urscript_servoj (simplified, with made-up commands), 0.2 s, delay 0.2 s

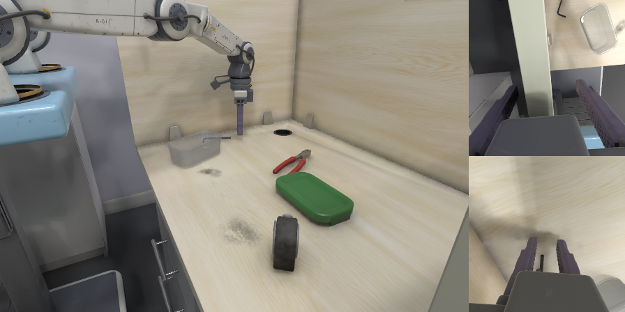R joints -28 82 33 1 66 52, 815 99 32, -2 1 -100, -42 -91 0, 26. L joints 4 -4 117 0 67 -4, 574 204 363, 0 0 -100, 0 -100 0, 80. Torso joints 705. Camera 419 -707 340, 38 83 -41, 90 -43 -2
right: servoj([-0.4813, 1.4288, 0.5791, 0.0198, 1.1479, 0.9049])
right: rq_move(171)
left: servoj([0.0657, -0.0719, 2.0360, -0.0001, 1.1777, -0.0661])
left: rq_move(0)
set_torso([0.705])

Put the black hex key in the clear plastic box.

right: servoj([-0.4998, 1.4022, 0.6468, 0.1445, 1.1985, 0.8721])
